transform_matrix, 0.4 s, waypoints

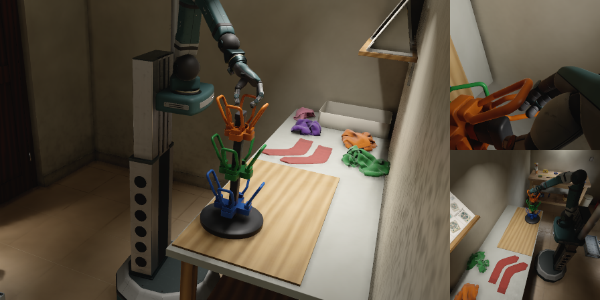R 407 -358 1319, -4 -64 -76, 100 -5 -1, 39, tips 15 20 125, 21 74 125, 4 74 126. Base. Camera 688 -1734 1727, -22 89 -39, 96 27 7
matrix: 0.029 0.999 -0.040 0.407 0.764 -0.048 -0.644 -0.358 -0.645 -0.012 -0.764 1.319; gripper: 0.039; thumb: 0.015 0.020 0.125; index: 0.021 0.074 0.125; middle: 0.004 0.074 0.126
base: 0.000 0.000 0.000

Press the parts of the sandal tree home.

matrix: -0.133 0.991 0.003 0.419 0.702 0.096 -0.705 -0.333 -0.699 -0.092 -0.709 1.335; gripper: 0.086; thumb: 0.015 -0.007 0.125; index: 0.021 0.103 0.125; middle: 0.004 0.100 0.126
